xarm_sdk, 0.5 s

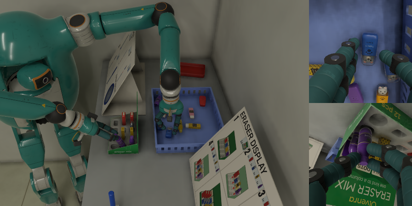R 389 225 77, 15 73 -66, -95 -9 -31, 7, tips 0 -8 143, 12 16 146, -12 15 146. L 412 455 47, 3 8 -100, -58 -81 -8, 27, tips 0 34 144, 12 -10 156, -12 -11 156. Base. Camera 1104 35 862, -68 34 -65, 43 90 2
right.set_servo_cartesian([389.4, 225.2, 77.3, -154.7, 42.8, -66.6])
right.set_gripper_position(46)
right.move_thumb(0.0, -8.2, 143.3)
right.move_index(11.5, 16.2, 146.4)
right.move_middle(-11.5, 15.2, 146.1)
left.set_servo_cartesian([412.5, 455.3, 47.3, -175.2, 1.1, -35.5])
left.set_gripper_position(184)
left.move_thumb(0.0, 34.1, 143.8)
left.move_index(11.5, -9.5, 155.9)
left.move_middle(-11.5, -11.0, 156.2)
base.move(0.0, 0.0, 0.0)

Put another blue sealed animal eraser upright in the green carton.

right.set_servo_cartesian([388.2, 222.9, 71.6, -155.9, 42.1, -67.5])
right.set_gripper_position(0)
right.move_thumb(0.0, -3.0, 140.5)
right.move_index(11.5, 15.0, 146.0)
right.move_middle(-11.5, 7.8, 143.4)
left.set_servo_cartesian([413.5, 456.2, 27.3, -173.6, 1.0, -36.3])
left.set_gripper_position(187)
left.move_index(11.5, -9.8, 156.4)
left.move_middle(-11.5, -17.4, 157.1)
base.move(0.1, -0.1, 0.0)
